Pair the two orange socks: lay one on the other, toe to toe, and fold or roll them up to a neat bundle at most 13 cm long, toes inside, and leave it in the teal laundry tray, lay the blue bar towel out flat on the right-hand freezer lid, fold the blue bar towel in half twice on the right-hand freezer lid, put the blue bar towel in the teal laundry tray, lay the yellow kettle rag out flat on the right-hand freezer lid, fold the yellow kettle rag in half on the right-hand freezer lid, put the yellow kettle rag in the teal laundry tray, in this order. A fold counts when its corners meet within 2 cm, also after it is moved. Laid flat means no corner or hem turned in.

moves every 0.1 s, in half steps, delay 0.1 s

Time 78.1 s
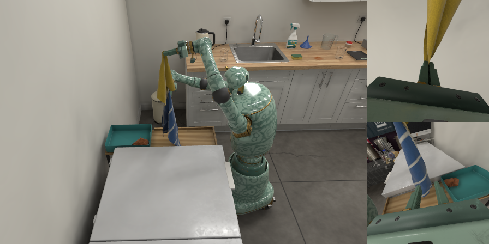C538 R466745632488530406401500513033e536759703 L469644586403522507495508400002e543680529

R527498491498488499500 L526496505537536486500
R526498493497488501500 L529496508538536484500
R526498493497488501500 L530498507536536483500
R524498492498488499500 L528498506535534479500
R524498492498486499497 L528496506534534478500
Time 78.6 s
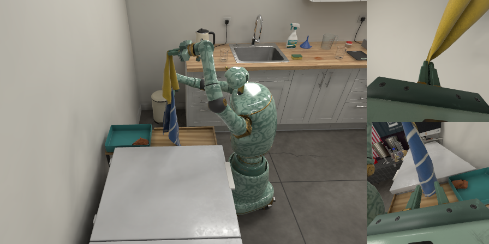C538 R472745630498529404400500503033e536760703 L476644587415527545468542415002e537687520

R526496493498486499500 L531496507532536476500
R526496493498488499500 L532496505531536473500
R524498492497488501500 L531496503527534472500
R524498492496488499500 L533496504526534469500
R524498492496488499500 L535496504526534469500
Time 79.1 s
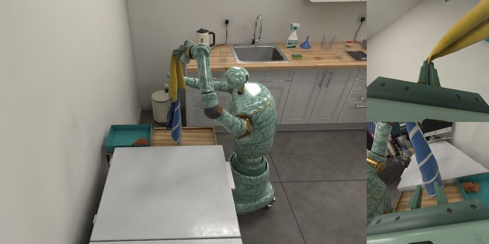C538 R478745628509527404400500491030e536760702 L484643589441528576461572443002e532692518

R526498493498488499500 L533496502524534468500
R526498493497488501500 L533494502521536467500
R526496493497488501500 L533494502519536465500
R526496493496488499500 L535494502518536464500
R524498492496488499500 L534494500515536465500
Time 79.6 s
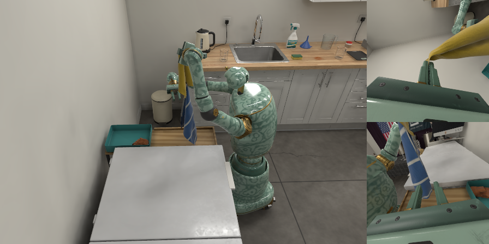C538 R485744625519524405402500480030e535761702 L492642589477524594474592470002e527695520

R524498492498488499500 L535494498511536464500
R524498494498488499500 L535494498509536463500
R524498494496488500500 L535494498507536464500
R521498495496490500500 L529496496505532468500
R516498497498492499500 L520496497503522480500
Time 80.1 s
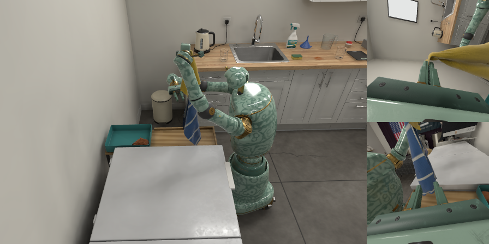C538 R491744623530521407405500470030e535763700 L501641588516517597499599483002e524696526

R510498497 L511498498502512490500
hold
L502498501
hold
hold
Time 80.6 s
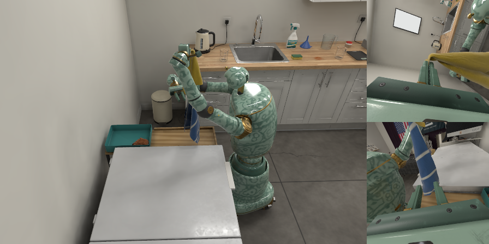C538 R492744623532521408405500467030e535763700 L503641588525514596505599484002e524696527

hold
hold
hold
hold
hold
